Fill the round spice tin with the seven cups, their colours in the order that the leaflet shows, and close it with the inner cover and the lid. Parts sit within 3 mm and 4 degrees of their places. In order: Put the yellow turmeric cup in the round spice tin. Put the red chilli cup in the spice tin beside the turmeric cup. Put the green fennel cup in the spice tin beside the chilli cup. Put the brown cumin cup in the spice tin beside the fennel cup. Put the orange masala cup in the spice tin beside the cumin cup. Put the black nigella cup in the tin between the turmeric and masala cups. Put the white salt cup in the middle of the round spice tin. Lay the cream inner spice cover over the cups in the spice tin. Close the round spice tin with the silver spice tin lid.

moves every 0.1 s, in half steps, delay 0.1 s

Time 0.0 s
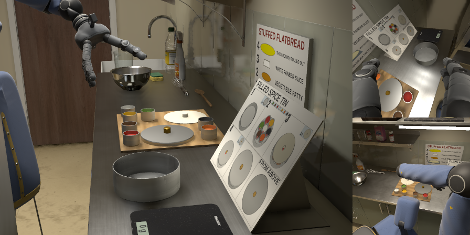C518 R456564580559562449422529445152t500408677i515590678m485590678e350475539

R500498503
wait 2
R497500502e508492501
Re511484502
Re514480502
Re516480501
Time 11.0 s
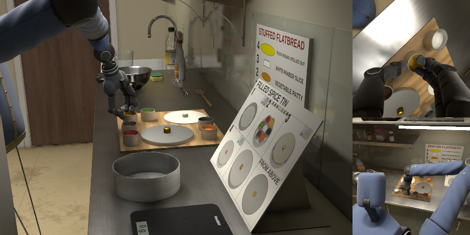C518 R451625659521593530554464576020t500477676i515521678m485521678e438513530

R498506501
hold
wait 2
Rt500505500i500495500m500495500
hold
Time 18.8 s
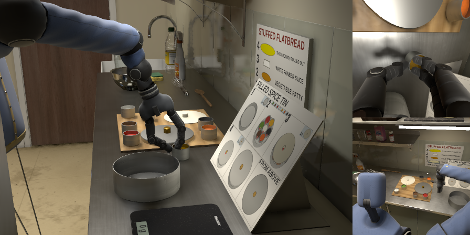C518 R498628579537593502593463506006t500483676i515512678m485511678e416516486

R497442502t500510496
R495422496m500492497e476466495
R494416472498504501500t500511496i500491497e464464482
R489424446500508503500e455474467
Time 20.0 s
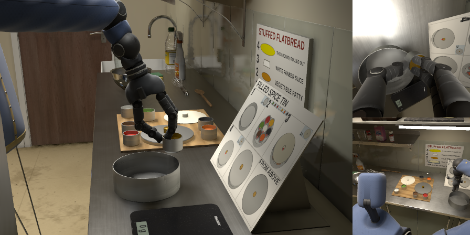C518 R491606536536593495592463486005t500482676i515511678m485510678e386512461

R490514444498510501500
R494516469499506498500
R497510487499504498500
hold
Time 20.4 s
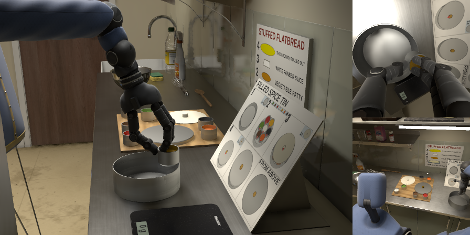C518 R489610524536593493591463480005t500482676i515511678m485510678e382515456

hold
hold
hold
R492496503
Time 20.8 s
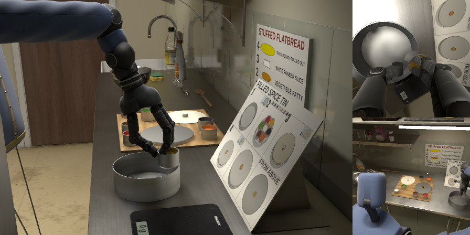C518 R489610524536593492591463480005t500482676i515511678m485510678e382515456

R486496505
R489498506
R495504504
R498512501
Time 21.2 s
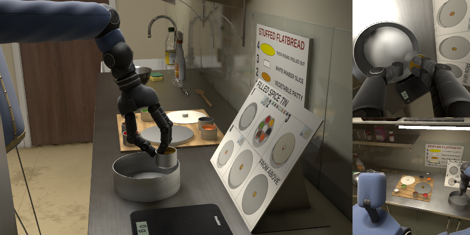C518 R488610525536593492591463480005t500482676i515511678m485510678e382516456

R498520501
R498528501
R498534504e505516496
R498538504
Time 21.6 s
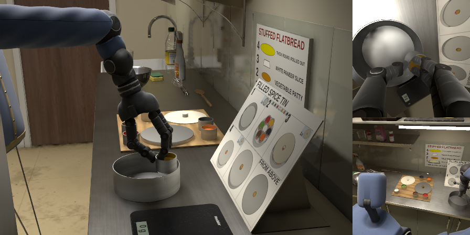C518 R488616524536593492591463480005t500482676i515511678m485510678e383518456

R498534504
R498530501
R498526501
R498520501
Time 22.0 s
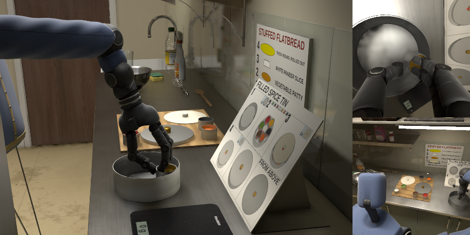C518 R488624525536593492591464480005t500482676i515511678m485510678e385522455

R497512502
R497506502
R497502502
R500500503
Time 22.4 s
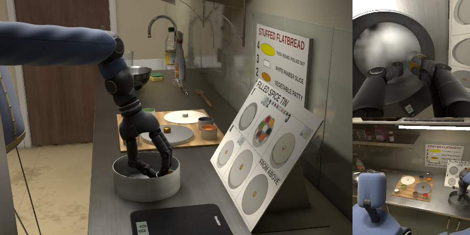C518 R488627524536593492591463480005t500482676i515511678m485510678e385524455

R500498503
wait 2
Rt500506498i500496498m500496498
Rt500499500i500499500m500499500
Rt500498500i500502500m500502500
Rt500497500i500503500m500503500
Rt500497500i500504500m500504500
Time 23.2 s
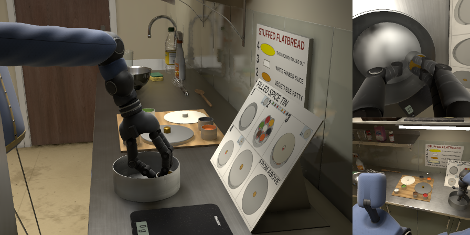C518 R488627525536593492591463480010t500480677i515513678m485512678e386524455

Rt500495500i500509500m500509500
Rt500497500i500509500m500510500
Rt500500499i500505500m500506500
Rt500501500
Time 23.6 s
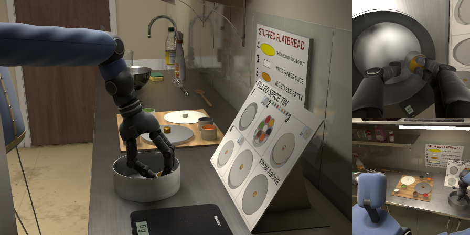C518 R488628525536593492591463480022t500476677i515522678m485521678e386524455

Rt500501500
R497486502
R497466502e491484502
R496444508499498498500e488474504
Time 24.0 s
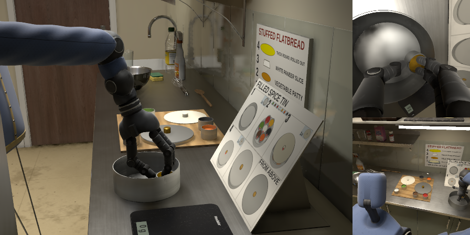C518 R488625524536593492591463480021t500477676i515522678m485521678e385522455

R492422519498496497500e485470504
R482428542498490494500e486472505
R470452576497482487500e494482505
R463476596495478484500e506490508
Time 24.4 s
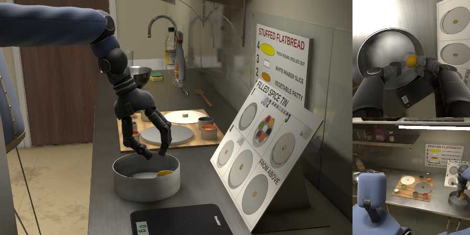C518 R484611534542590494590457488021t500477676i515522678m485521678e382515457

R459492602496476485500e514490515
R460498603497476487500e518490517
R459500602498476491500e525492519
R459500602499476496500e529490525
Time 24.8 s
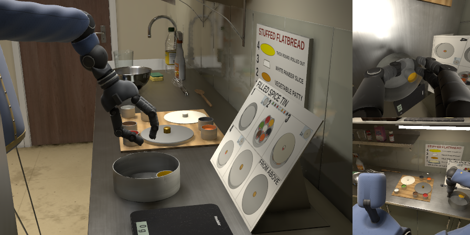C518 R475610557552586500585448505021t500477676i515521678m485521678e388511462

R459498602500476500500e532488529
R459498602501476504500e534486535
R459498602500474510500e538484539
R461498600500474513500e540484545
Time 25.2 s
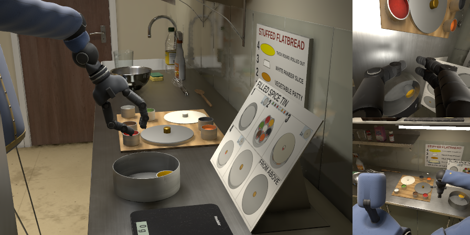C518 R466610579549587509584451521021t500477676i515521678m485521678e396505473

R462500602499476516500e544484552
R463510596498476517500e550492555
R467526585498478517500e551504554
R477536563500484513500
